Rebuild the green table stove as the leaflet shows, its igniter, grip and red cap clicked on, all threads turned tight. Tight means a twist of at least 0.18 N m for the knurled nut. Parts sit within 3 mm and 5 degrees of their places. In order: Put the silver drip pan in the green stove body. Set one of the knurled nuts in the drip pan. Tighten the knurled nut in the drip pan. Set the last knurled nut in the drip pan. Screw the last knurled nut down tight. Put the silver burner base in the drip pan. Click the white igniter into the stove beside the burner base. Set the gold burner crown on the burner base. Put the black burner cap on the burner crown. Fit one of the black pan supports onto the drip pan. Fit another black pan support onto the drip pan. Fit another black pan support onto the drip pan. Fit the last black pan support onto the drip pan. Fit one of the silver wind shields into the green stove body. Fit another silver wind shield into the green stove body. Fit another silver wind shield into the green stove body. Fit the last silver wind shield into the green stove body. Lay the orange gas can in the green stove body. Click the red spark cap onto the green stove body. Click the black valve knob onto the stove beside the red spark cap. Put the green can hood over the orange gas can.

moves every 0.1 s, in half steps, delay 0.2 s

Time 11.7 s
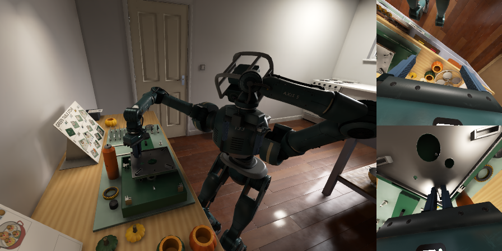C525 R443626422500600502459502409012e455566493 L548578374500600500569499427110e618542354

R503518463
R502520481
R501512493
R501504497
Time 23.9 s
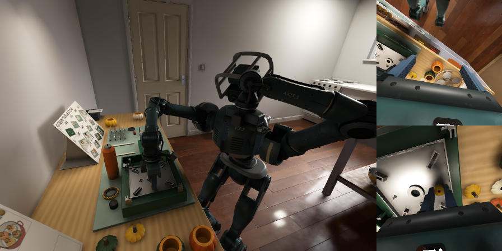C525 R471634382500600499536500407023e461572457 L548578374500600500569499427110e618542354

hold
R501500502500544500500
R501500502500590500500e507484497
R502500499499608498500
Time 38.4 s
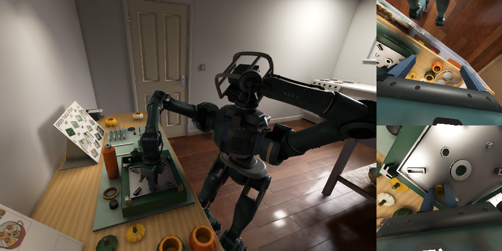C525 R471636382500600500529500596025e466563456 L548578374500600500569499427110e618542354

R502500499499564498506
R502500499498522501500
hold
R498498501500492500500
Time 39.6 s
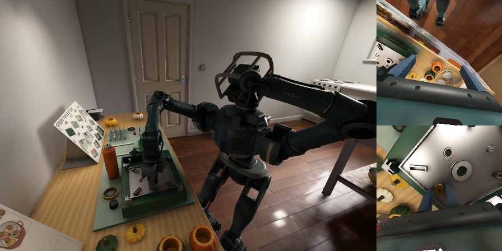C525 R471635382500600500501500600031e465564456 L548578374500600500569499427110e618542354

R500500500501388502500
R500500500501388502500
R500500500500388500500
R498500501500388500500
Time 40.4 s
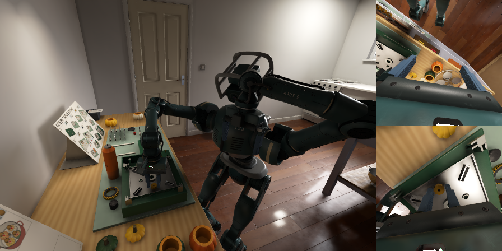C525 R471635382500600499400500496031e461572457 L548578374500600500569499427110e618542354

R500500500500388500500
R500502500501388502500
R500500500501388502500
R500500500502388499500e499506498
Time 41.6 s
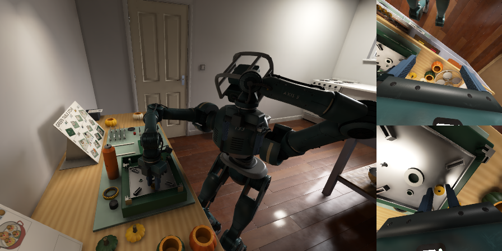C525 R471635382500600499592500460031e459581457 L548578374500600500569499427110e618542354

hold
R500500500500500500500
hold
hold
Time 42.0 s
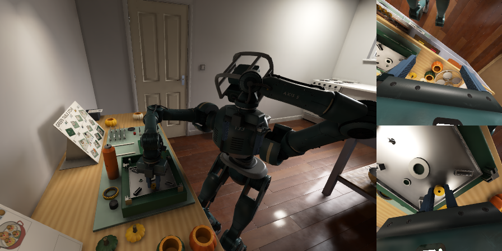C525 R471635382500600500599500488025e459582457 L548578374500600500569499427110e618542354

R500500500500548500500e503488501
R500502500500596500500
R500502500500610500500
R500500500498612501500
R500500500497612499500
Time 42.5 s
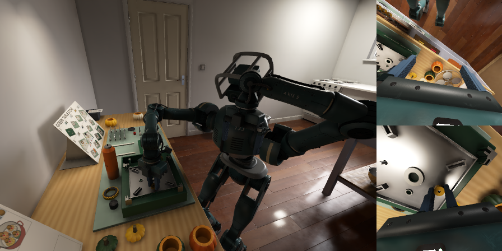C525 R471636382500600500583500445025e459580457 L548578374500600500569499427110e618542354

R500500500499614498500e503486501
R500500500499612498500
R500500500498612501500
R500500500498614501500
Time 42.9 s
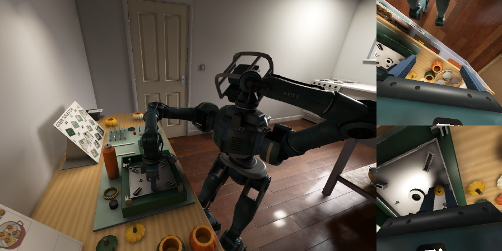C525 R471636382500600500513500401025e459578457 L548578375500600500569499427110e618542354

R500500500497614499500
R500500500497612499500e503484503
R501500502500612500500
R501500502500612500500
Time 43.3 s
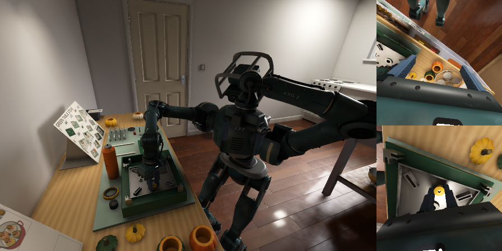C525 R471636382500600500433500426025e460576457 L548578374500600500569499427110e618542354

R501500502500612500500
R501500502500612500500
R501500502500612500500e509480500
R501500502499612498500
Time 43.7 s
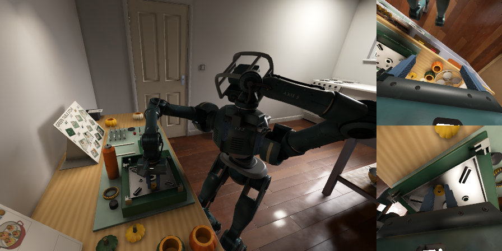C525 R471636382500600500400500502025e461573457 L548578374500600500569499427110e618542354

R501500502499612498500
R501500502500612500500
R503500501500612500500
R503500501499612498500e512476497
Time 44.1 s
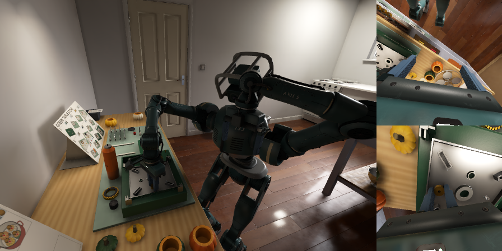C525 R471636382500600500436500577025e463569457 L548578374500600500569499427110e618542354

R502500499497612499500
R502500499497612499500
R502500499499612498500
R502500499499612498500
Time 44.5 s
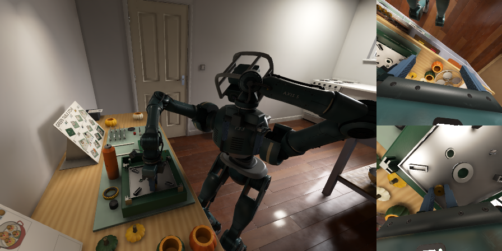C525 R471636382500600500517500599025e465564456 L548578375500600500569499427110e618542354

R502500499499604498510
R502500499500566500506
hold
hold
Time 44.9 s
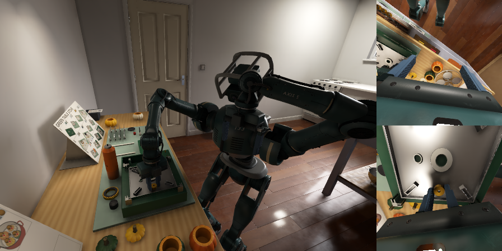C525 R471636382500600500582500558032e468560455 L548578374500600500569499427110e618542354

R500498500498492501500
R500496500500452500500
R500492500500410500500
R498496501500392500500
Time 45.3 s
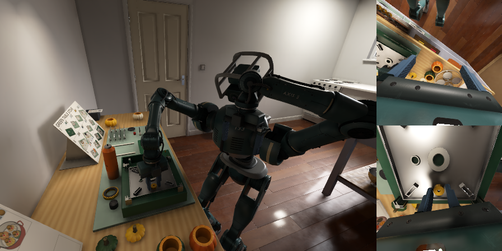C525 R471636382500600500580501560031e468560455 L548578374500600500569499427110e618542354

R498500501501388502500e490516502
R500500500501386502500
R500500500501388502500
R498500501500388500500
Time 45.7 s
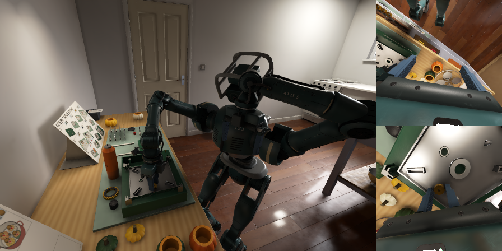C525 R471635382500600500521500598031e466563456 L548578374500600500569499427110e618542354

R500500500502388499500
R500502500501386502500
R500502500501388502500
R500500500500388500500e496510500
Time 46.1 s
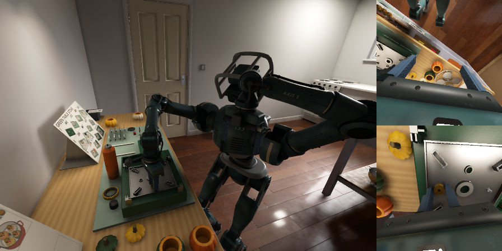C525 R471635382500600500440500580031e463568457 L548578375500600500569499427110e618542354

R500500500500388500500
R500500500501388502500
R500500500501388502500
R500500500500386500500
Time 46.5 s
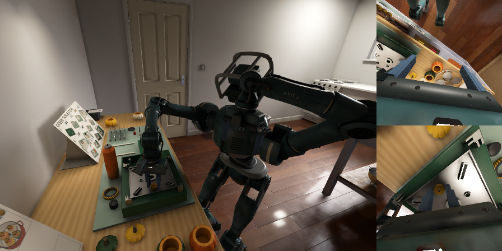C525 R471635382500600500400500496031e462571457 L548578374500600500569499427110e618542354

R500500500500386500500
R501502502503388501500
R500500500501388502500e498508496
R500500500500388500500
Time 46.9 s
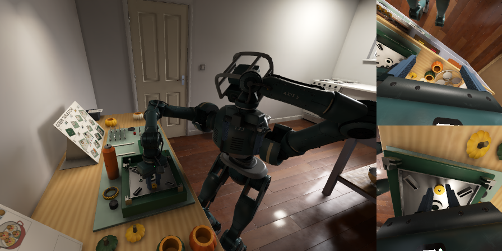C525 R471635382500600500439500421031e460575457 L548578374500600500569499427110e618542354

R500500500500388500500
R500502500503388501500
R500500500503388501500
R500500500500388500500e498506501
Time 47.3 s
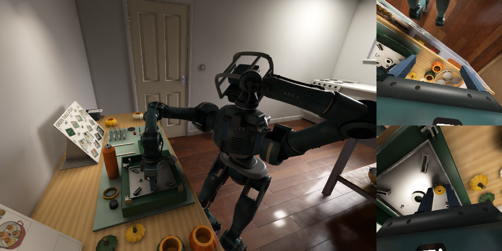C525 R471635382500600499520499402031e459578457 L548578375500600500569499427110e618542354

R500500500500388500500
R500504500501386502500
R500506500501394502469
R500504500502436499500
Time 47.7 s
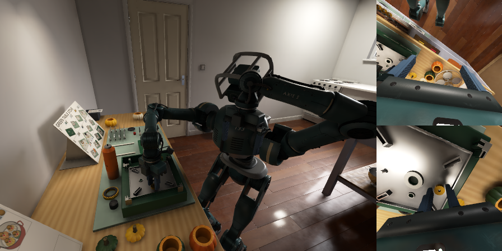C525 R471635382500600500587500451031e459580457 L548578374500600500569499427110e618542354

R500502500502478499500
hold
hold
hold
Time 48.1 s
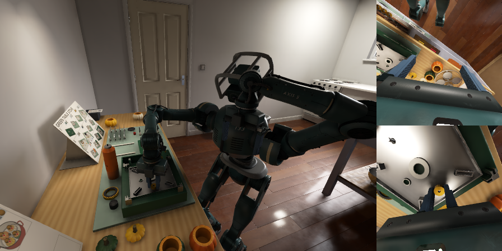C525 R471636382500600500599500489025e459582457 L548578374500600500569499427110e618542354

R500502500500546500500
R500502500500590500500
R500502500498604501500e503484501
R500502500498606501500
R500502500499606498500
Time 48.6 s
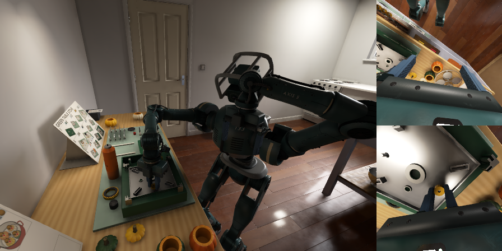C525 R471636382500600500590500457025e459581457 L548578374500600500569499427110e618542354

R500502500499608498500
R500502500500608500500
R500502500500606500500
R500502500500606500500e503486503
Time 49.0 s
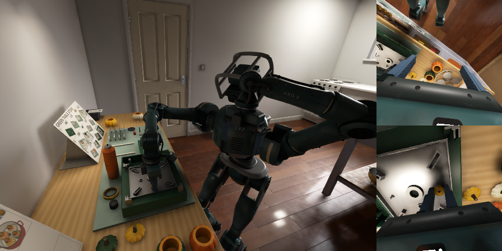C525 R471636382500600500530500405025e459579457 L548578374500600500569499427110e618542354

R500500500497606499500
R498500501497606499500
R499500503500606500500
R501500502500608500500
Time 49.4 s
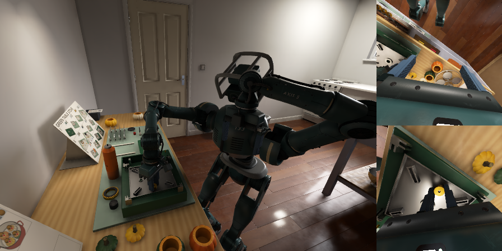C525 R471636382500600500452500412024e460576457 L548578374500600500569499427110e618542354

R501500502500606500500e506482499
R501500502500606500500
R501500502499606498500
R501500502499606498500
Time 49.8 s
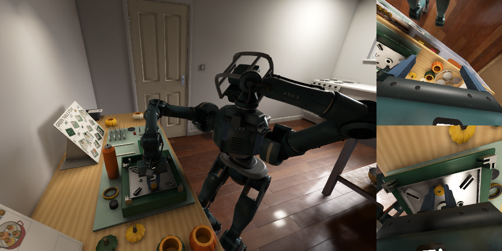C525 R471636382500600500403500475023e461573457 L548578374500600500569499427110e618542354

R501500502500608500500
R501500502500606500500e510480498
R501500502499600498500
R503500501499576498500
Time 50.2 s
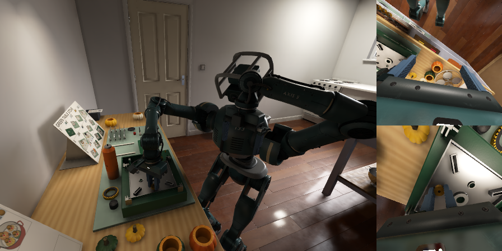C525 R471636382500600500415500553023e462571457 L548578374500600500569499427110e618542354

R503500501500548500500
R503500501500534500500
R503500501499532498500
R503500501499532498500
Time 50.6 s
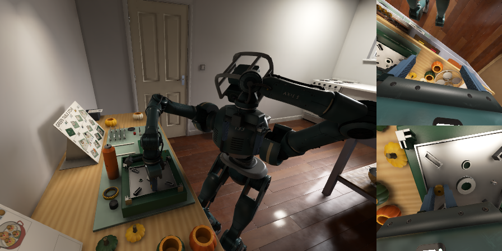C525 R471636382500600500459500591023e463568456 L548578374500600500569499427110e618542354

R503500501500530500500
R503500501500530500500
R503500501499532498500
R502500499499532498500
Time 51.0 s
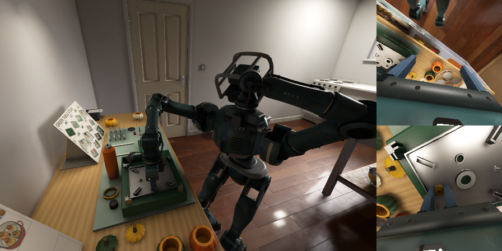C525 R471636382500600500482500598023e464567456 L548578374500600500569499427110e618542354

R502500499500532500500
R502500499500532500500
R502500499500532500500
R502500499500532500500e506488499
